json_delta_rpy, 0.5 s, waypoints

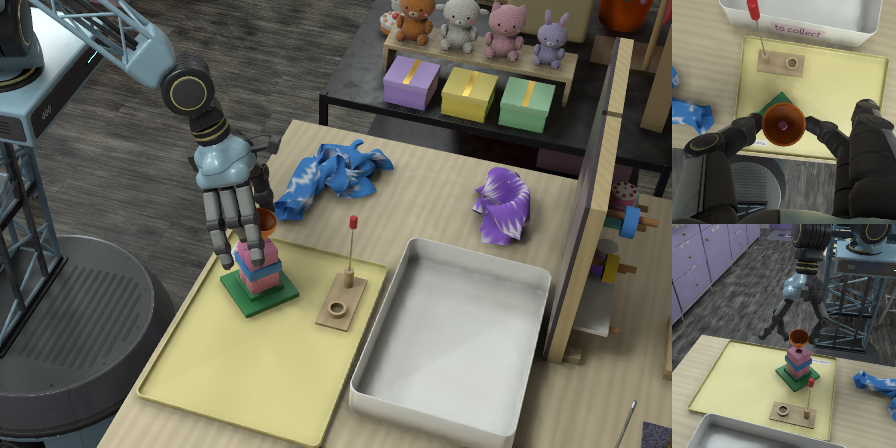R 652 -218 963, 39 -2 -92, 1 -100 3, 52, tips 0 -39 176, 30 102 174, 0 36 178, -30 96 176. Base. Camera 1040 -1297 2029, -17 71 -69, 97 25 2

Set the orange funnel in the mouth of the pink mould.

{"arm": {"position": {"x": -1.3, "y": 1.0, "z": -12.2}, "rotation": {"roll": 0.2, "pitch": 0.6, "yaw": -0.3}, "grip": 0.25, "thumb": {"thumb_x": 0.0, "thumb_y": 7.4, "thumb_z": -1.4}, "index": {"index_x": 0.0, "index_y": 5.8, "index_z": -4.5}, "middle": {"middle_x": 0.0, "middle_y": -11.8, "middle_z": -2.3}, "ring": {"ring_x": 0.0, "ring_y": -1.7, "ring_z": 0.7}}}
